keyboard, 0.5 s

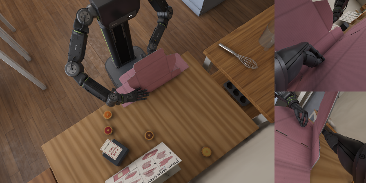R -112 1298 475, 36 93 11, 89 -37 27, 24, tips 46 89 61, 23 122 80, 3 129 86, -14 122 82, -33 103 72. L -3 1333 643, 6 73 -68, -6 68 73, 0, tips 10 -43 101, 18 -41 105, 2 -47 107, -11 -42 103, -24 -40 92. Base. Camera 2122, -8 93 37, 100 9 0

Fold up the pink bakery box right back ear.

R> d11 r9 s20 e2 z4 thumb 3 -3 2
